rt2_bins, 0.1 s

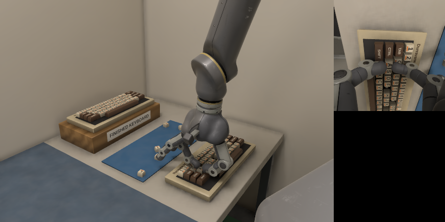R 467 -30 42, 7 2 -100, 94 33 7, 8, tips 0 -17 158, 30 112 166, 0 14 161, -30 112 167. Camera -16 405 497, 76 -51 -41, -56 -83 0

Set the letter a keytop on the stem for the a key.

0 128 128 128 128 128 128 244 128 127 128 128 128 128 128 129 128 128 128 128
